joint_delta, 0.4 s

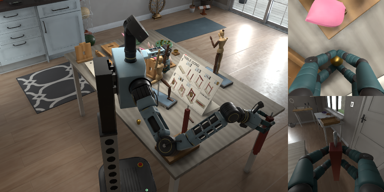R joints 19 62 18 99 -119 64 -88, 582 -518 457, 91 -5 -41, -5 -100 0, 17, tips 19 -17 130, 19 16 130, -19 17 131, -19 -17 130. L joints 23 48 -6 55 -141 80 -36, 451 606 51, 4 16 -99, 97 -26 0, 0, tips 19 8 129, 19 -5 130, -19 -5 129, -19 8 130. Torso joints 784. Base. Camera -152 -1214 1266, 18 76 -62, 98 -22 1

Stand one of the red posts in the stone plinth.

R740566355410595570456485t500525489i500458469m500458469r500541471 L549567501578551614422500t499491496i500516492m500514492r500483492 B500500500
